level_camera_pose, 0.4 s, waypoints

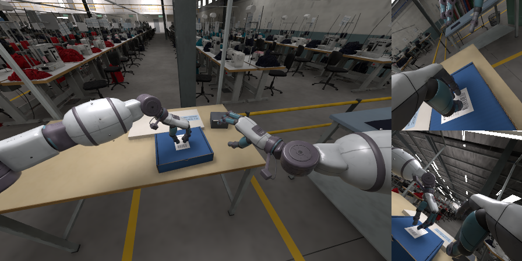R 132 359 421, -43 66 61, -40 -75 53, 80, tips 21 8 153, 30 108 155, 6 108 154. L -77 476 502, -1 100 3, -93 0 -37, 14, tips 22 -41 153, 30 -75 154, 6 -75 155. Base. Camera 581, 0 63 77, 100 0 0
R533590355457566561460425553080t500500500i500500500m500500500 L481619375499600503407500463014t500500500i500500500m500500500 B500500500

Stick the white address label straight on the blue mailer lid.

L481620375499600503407500463014m500501500
